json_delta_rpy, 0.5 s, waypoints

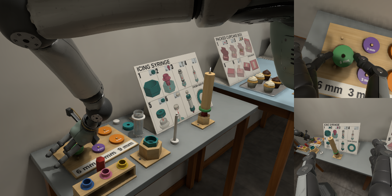R 450 -358 371, 65 70 -30, 71 -70 -10, 126, tips 0 -75 145, 23 74 147, 0 74 147, -23 74 147. L 525 491 41, 47 32 -82, 55 -84 0, 47, tips 0 34 145, 23 -96 135, 0 -31 146, -23 -97 134. Base. Camera -199 514 545, 85 -34 -41, -37 -93 2

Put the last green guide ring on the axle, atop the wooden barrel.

{"right": {"position": {"x": 0.1, "y": -0.1, "z": -0.2}}, "left": {"position": {"x": 1.0, "y": -0.1, "z": 16.1}, "rotation": {"roll": 0.1, "pitch": 0.0, "yaw": 0.1}, "grip": 0.25, "thumb": {"thumb_x": 0.0, "thumb_y": -10.8, "thumb_z": -1.9}, "index": {"index_x": 0.0, "index_y": 10.6, "index_z": 7.1}, "middle": {"middle_x": 0.0, "middle_y": 14.8, "middle_z": -3.0}, "ring": {"ring_x": 0.0, "ring_y": 9.8, "ring_z": 7.1}}, "base": {"forward": -0.1, "left": 0.1, "turn_left": 0.0}}
